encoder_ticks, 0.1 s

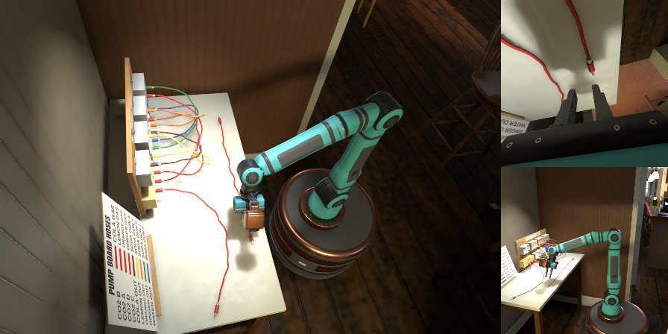R joints -6 -4 115 33 64 -89, 612 170 88, 9 51 -86, -99 15 -1, 27. Camera 907 649 1229, -28 -52 -81, -94 31 12
1978,2003,3355,2427,2775,1036,27

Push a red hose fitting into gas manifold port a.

1961,2009,3372,2426,2774,1006,27
